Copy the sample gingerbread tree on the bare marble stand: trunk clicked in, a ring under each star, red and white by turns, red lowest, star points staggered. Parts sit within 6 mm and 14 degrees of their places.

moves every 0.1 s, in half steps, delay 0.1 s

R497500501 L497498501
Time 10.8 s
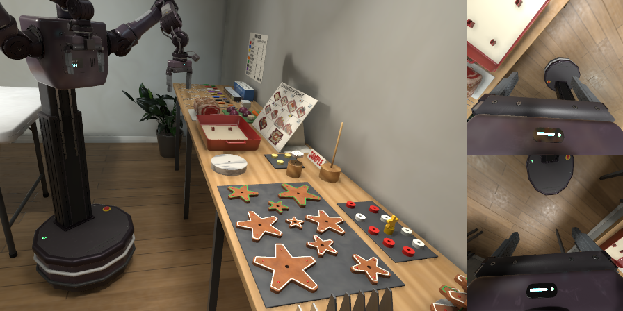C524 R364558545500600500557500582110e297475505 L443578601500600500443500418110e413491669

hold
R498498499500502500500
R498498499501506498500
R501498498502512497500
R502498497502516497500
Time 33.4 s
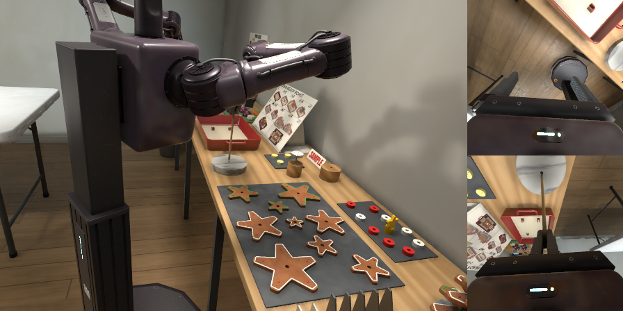C524 R505581539480582553407500464007e556513437 L435578592500600500572500431110e373491552

R501502491
R502504494
R501508496
R499508497
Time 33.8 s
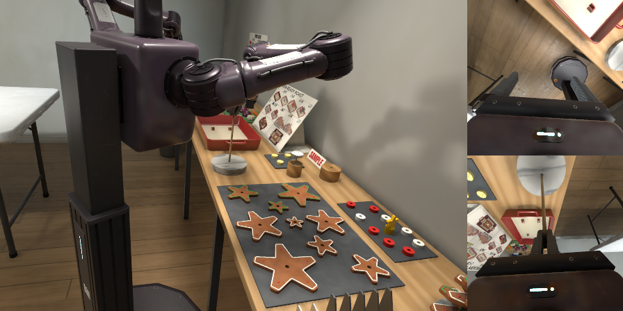C524 R506582538480582553407500464007e557513436 L435578592500600500572500431110e373491552

R499508497
R501506496
hold
hold
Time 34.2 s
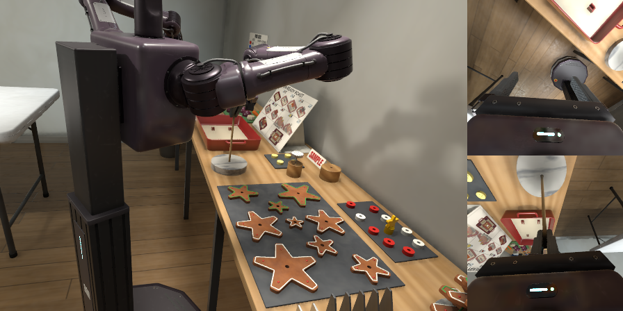C524 R506584538480582553407500464007e557514437 L435578592500600500572500431110e373491552

R499500497
hold
hold
R499506497
R501516496
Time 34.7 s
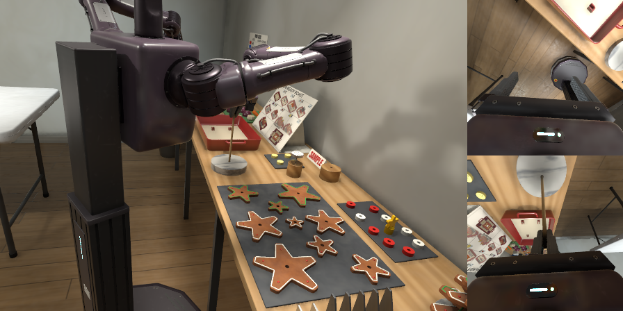C524 R506585538480582553407500464007e557515437 L435578592500600500572500431110e373491552

R501516496
R499512497
R499510497
R501512496
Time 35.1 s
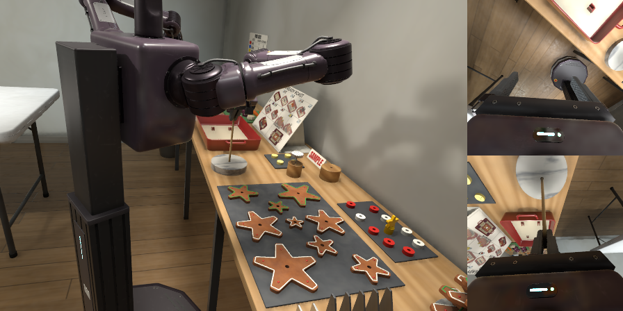C524 R506587538480582554407500464007e557516437 L435578592500600500572500431110e373490552

R501516496
R499520497
hold
R501518496
R501514496497500501500
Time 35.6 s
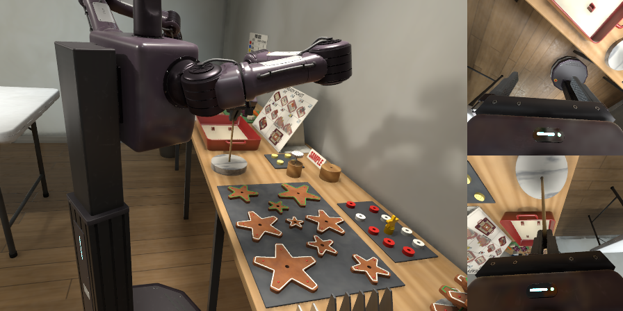C524 R506587538480581554407501464007e557517437 L435578592500600500572500431110e373490552

R501506496
R501500496
R501494496e496488502
hold
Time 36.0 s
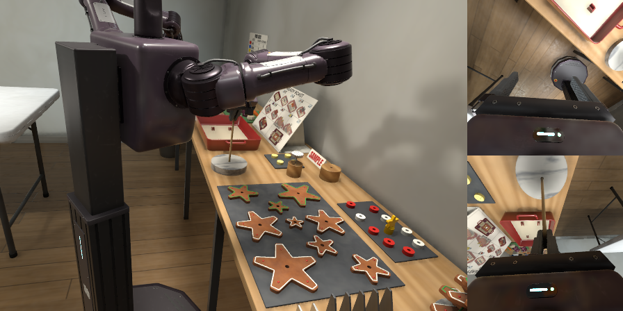C524 R506587538479582554407500464007e557516437 L435578592500600500572500431110e373491552

hold
R501498496
hold
hold
R499498497500500500500
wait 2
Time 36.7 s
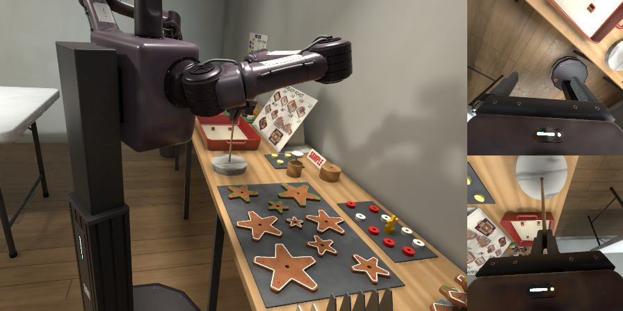C524 R506587538480582554407500464007e557515437 L435578592500600500572500431110e373491552

hold
hold
R501498496500500500523
hold
R501494496
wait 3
R499498497
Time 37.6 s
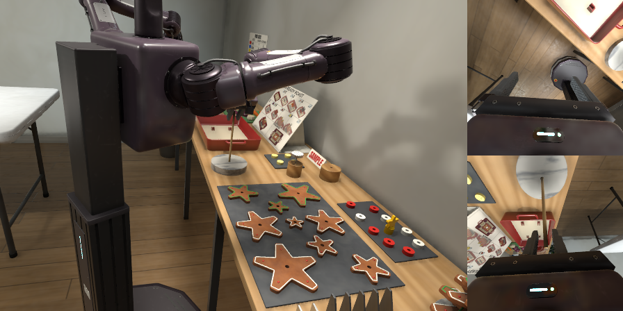C524 R506587538480582554407500464030e557515437 L435578592500600500572500431110e373491552

R501488491
R508470478500500500512
R520454460498498499500
R537446443494494498500
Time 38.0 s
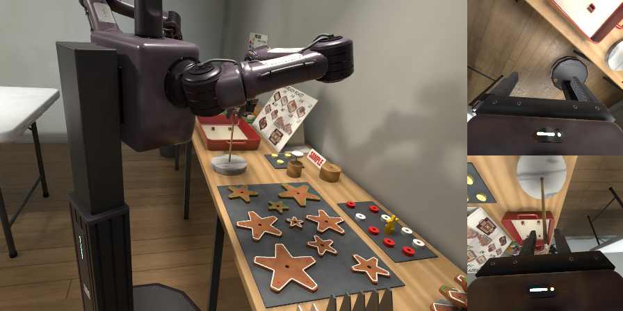C524 R507583535480582553407500464042e557513431 L435578592500600500572500431110e373491552

R559466436489488495500e500488437
R579502438481482492500e497490454
R593528443478478490500
R596536445477476487500
